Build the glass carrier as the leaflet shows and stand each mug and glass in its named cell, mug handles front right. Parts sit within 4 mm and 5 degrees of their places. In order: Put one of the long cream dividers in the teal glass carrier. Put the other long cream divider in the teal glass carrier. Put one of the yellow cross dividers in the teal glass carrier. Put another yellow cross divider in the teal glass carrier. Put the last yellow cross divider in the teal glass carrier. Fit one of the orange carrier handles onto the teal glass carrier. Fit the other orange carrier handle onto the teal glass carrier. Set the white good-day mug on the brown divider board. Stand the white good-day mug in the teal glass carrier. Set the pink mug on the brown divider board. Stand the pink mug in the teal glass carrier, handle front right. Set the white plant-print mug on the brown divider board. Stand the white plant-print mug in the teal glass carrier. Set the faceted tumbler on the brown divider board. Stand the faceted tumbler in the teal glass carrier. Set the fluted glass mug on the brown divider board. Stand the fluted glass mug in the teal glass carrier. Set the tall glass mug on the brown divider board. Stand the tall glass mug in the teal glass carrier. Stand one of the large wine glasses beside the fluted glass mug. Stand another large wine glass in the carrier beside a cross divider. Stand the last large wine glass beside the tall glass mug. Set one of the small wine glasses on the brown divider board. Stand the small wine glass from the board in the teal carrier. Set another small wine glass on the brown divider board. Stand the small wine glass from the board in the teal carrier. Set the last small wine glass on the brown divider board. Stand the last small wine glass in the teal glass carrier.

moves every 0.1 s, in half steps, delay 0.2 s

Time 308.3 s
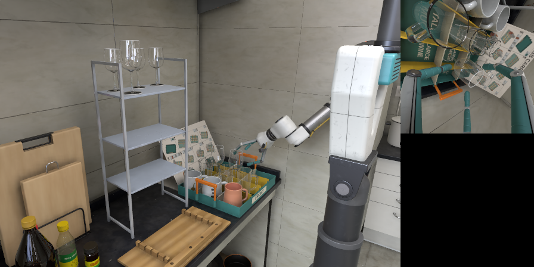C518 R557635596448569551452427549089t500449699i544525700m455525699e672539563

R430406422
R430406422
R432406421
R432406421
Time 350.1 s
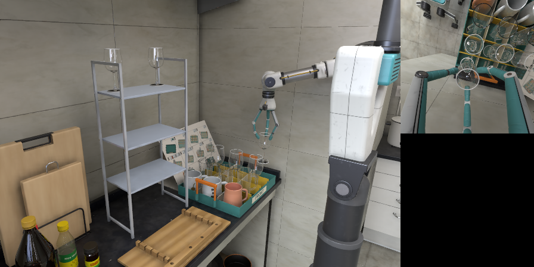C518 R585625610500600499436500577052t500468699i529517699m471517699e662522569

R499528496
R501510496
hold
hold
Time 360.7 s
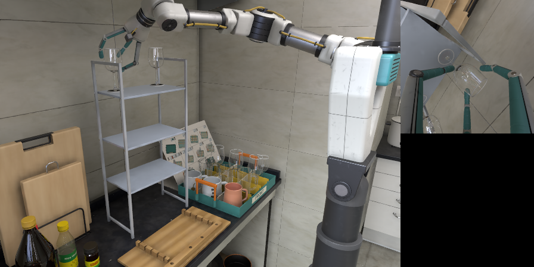C518 R425517522435564541446423534069t500459699i536521699m464520700e556486526

Rt500504500i496498500m504497500
Rt500499500i496498500m500499500
Rt500502500m504498499
Rt500507499i492495498m510495498
Rt500512498i487492497m515492497
Ri486492497m515492497
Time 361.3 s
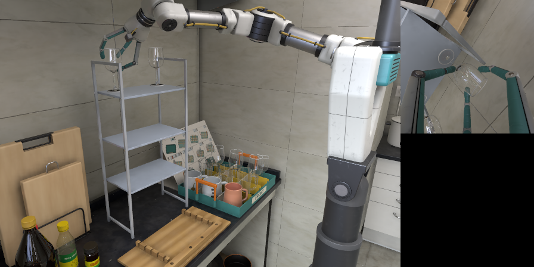C518 R425517522435564541446423534064t500461699i533519700m467519700e556486526

hold
hold
R506490490
R513482485i486493497
R525480476
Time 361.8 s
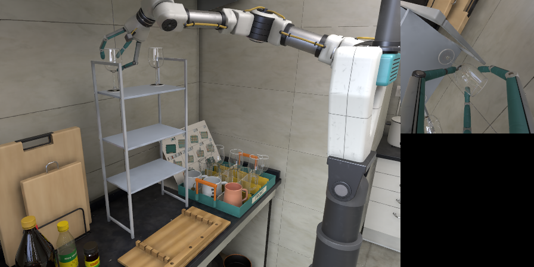C518 R425517522435564541446423534061t500463699i532518699m468518699e556486526

R536484469e513482511
R544488461
R549488456
R557490445
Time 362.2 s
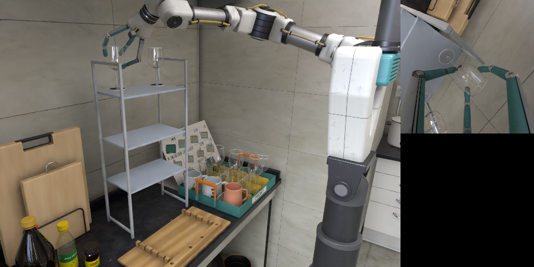C518 R430514518435564541446423534061t500463699i532518699m468518699e559483528

R563490438
R570490430e516478508
R572488430e515476505
R573490427e513476501
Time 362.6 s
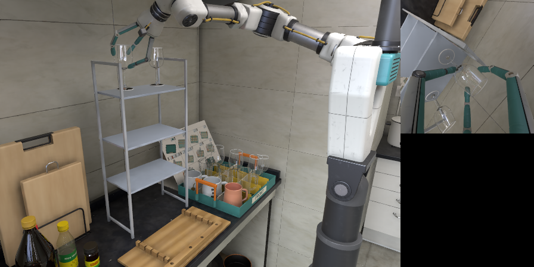C518 R441513508435564541446423534061t500463699i532518699m468518699e562481531

R573492427e510480500
R576494429e510480500
R578502430e508484500
R573532444e506500507
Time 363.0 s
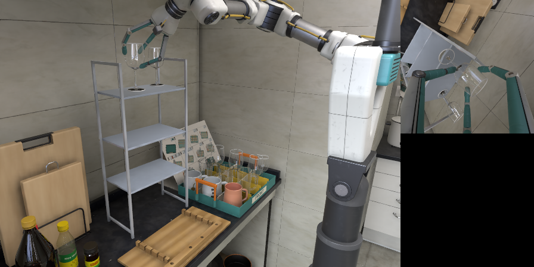C518 R454511496434564541446423534061t500463699i532518699m468518699e565476532

R563564461499500496500e502520516
R547598483e500540527
R535616500e499552531
R529626510499500496500e500562535
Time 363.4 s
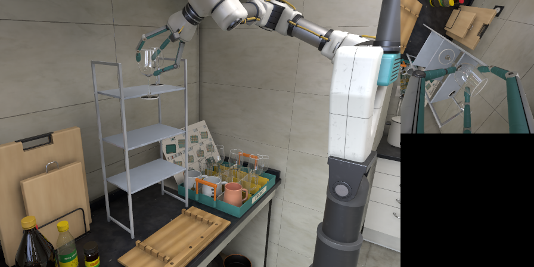C518 R465521489435564540445424534061t500463699i532518699m468518699e565478534

R527628512e500566533
R529628510497500497500e499572531
R527628510e501570529
R527628510497498497500e502572524
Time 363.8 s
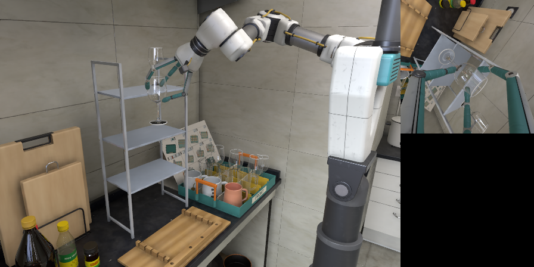C518 R470544491436566540444425535061t500463699i532518699m468518699e565489539

R527628510e503570522
R527628510499498496500e506574523
R529628510e504574518
R527628510i485494497m514493497e504576516
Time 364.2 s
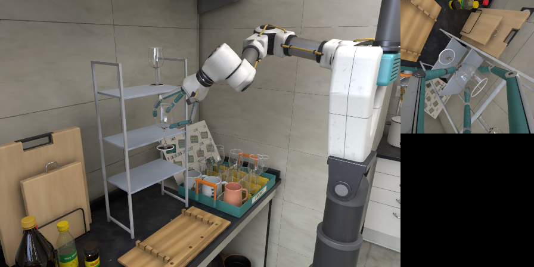C518 R475567494437567538443426535061t500463699i532518699m468518699e565502543

R527626510500498498500e508576515
R527626510e509578510
R529628510497498497500e512580509
R527626512e514578507
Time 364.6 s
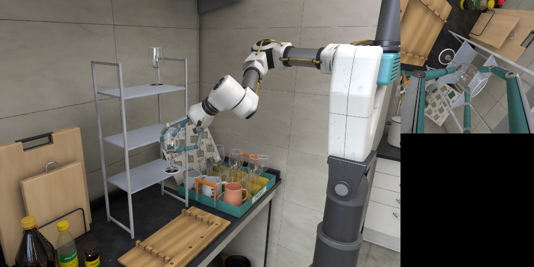C518 R480590496437568538441427535061t500463699i532518699m468518699e566515546

R527628512e516574507
R527628512500500498500e515576501
R527628510e516574500
R527626510500498498500e529594499
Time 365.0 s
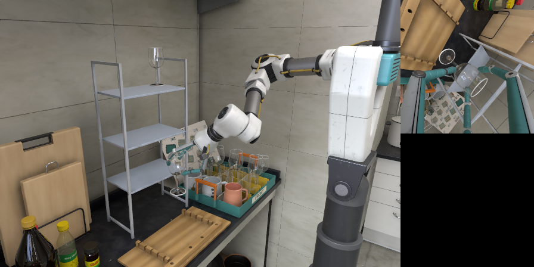C518 R484613499438569537440428536061t500463699i532518699m468518699e568529546

R527626508498498499500e544608502
R520620508e555622497
R514608505m515494497e545602489
R507582503
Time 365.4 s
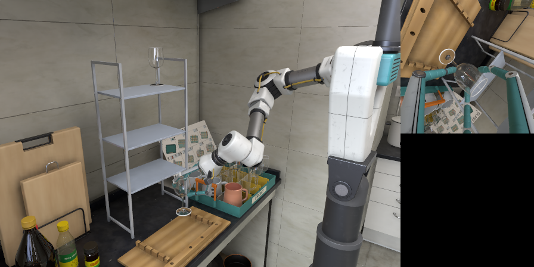C518 R489636501439571536439429536061t500463699i532518699m468518699e574547546

R503554497
R501528496
hold
hold
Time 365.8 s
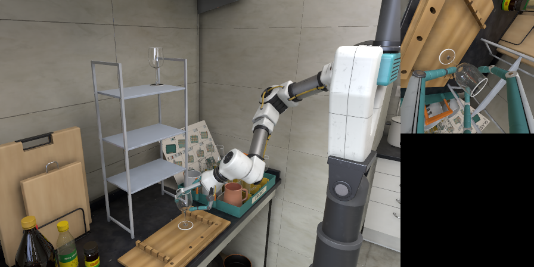C518 R489648501439571536439429536061t500463699i532518699m468518699e578557543

hold
hold
hold
R500496498
R500496500
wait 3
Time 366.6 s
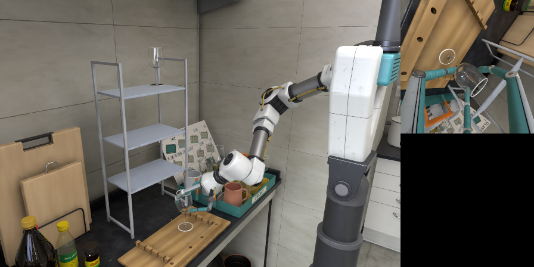C518 R489648501439571536439429536061t500463699i532518699m468518699e578557543

R501510496505500503500
R503522493508500506500e512534489
R504528493506498507500e520544487
R505522495503498505500m516495497e523538493
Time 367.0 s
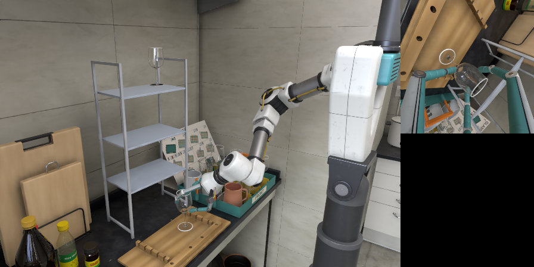C518 R489651501437568537441427534061t500463699i532518699m468518699e578559542

Re516522496
hold
hold
hold
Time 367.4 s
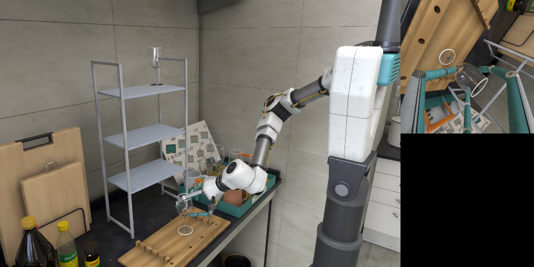C518 R490653501436567537442426533061t500464699i532518699m468519699e581564541

R500500498t500504500i492497499m508497499
Rt500499500i500500501m500499500
Ri501500500m499500500
Rt500498500i501500500m499501500
Rt500498500i501501499m499501500
Rt500497500i502501500m498502500
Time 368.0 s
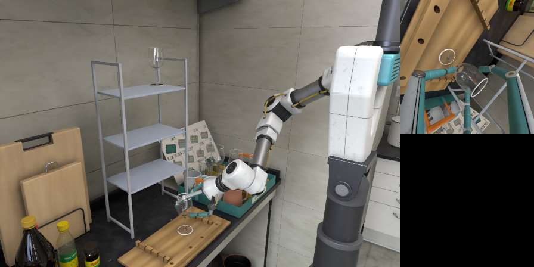C518 R490653501436567537442426533065t500462699i534519700m466520700e581564541

Rt500493500i506504500m493504500
Rm494503500
Rt500495501
Ri502501500
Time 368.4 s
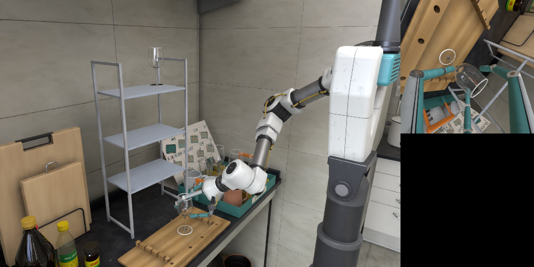C518 R490653501436567537442426533077t500455699i539522700m461523700e581564541

R505490495
R510476491
R510458491496502493500
R505446495488506482500e493458522
R496440499481508472500e486442526
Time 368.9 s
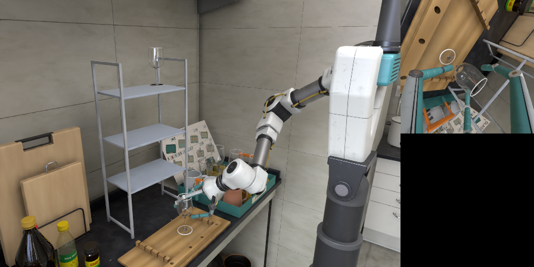C518 R491650500437568537441427534080t500453700i540523700m460523700e582563542

R492444502476510467500e481434525
R488448503475510463500
R486452503475510463500
R486458503475508463500t500501500i499499500m501499500
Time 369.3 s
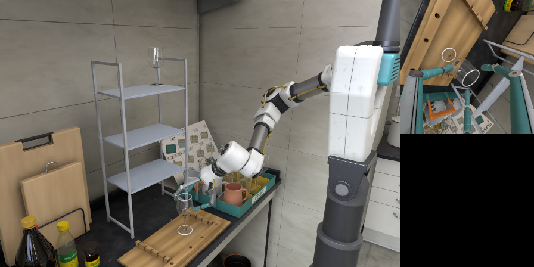C518 R491642501452582530431443546080t500453700i540523700m460523700e579553546

R486466503473508463500t500506499i493496499m507496499
R486474503473510463500t500502500i498499500m502499500
R485482506473510463500t500503500i497498500m503498500e471464490
R485488506475510463500t500500501i501501500m498501500e467470483
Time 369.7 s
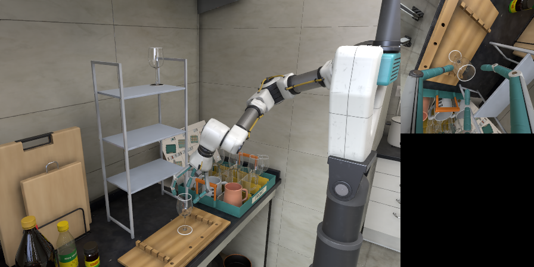C518 R490637501471594520424465555072t500457699i537521699m464521699e575545547

R485492506475508465500t500501500m499500500e468480479
R488498501479508470500e472490476
R494508499485506479500
R498512499491504488500
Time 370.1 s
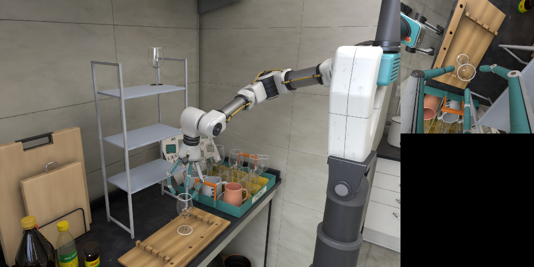C518 R489636502493600506423491563072t500457700i537522699m463521699e569540544

hold
R501502498
hold
hold
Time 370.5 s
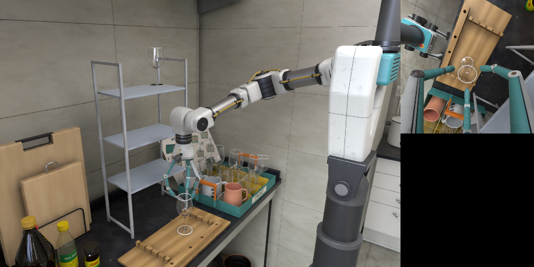C518 R489638501500600500424500565073t500457700i537522699m463521699e567541542

hold
R500510500
R500522500
R502536500
